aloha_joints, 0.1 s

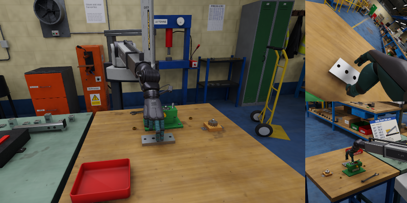R joints -27 82 168 -9 -47 15, 722 340 42, 0 -1 -100, 96 28 0, 68, tips 15 6 122, 24 89 123, 7 89 123, -9 32 78, -18 32 70. Torso joints 709. Base. Camera 1295 414 394, -92 -15 -36, -15 99 -2
[-0.476, 1.439, 0.168, -0.161, -0.814, 0.262, 0.73, 0.015, 0.006, 0.122, 0.024, 0.089, 0.123, 0.007, 0.089, 0.123, -0.009, 0.032, 0.078, -0.018, 0.032, 0.070, 0.709, 0.000, 0.000, 0.000]

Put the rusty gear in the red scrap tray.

[-0.476, 1.439, 0.168, -0.161, -0.813, 0.262, 0.72, 0.015, 0.000, 0.122, 0.020, 0.096, 0.121, 0.005, 0.067, 0.116, -0.009, 0.032, 0.078, -0.018, 0.032, 0.070, 0.709, 0.000, 0.000, 0.000]
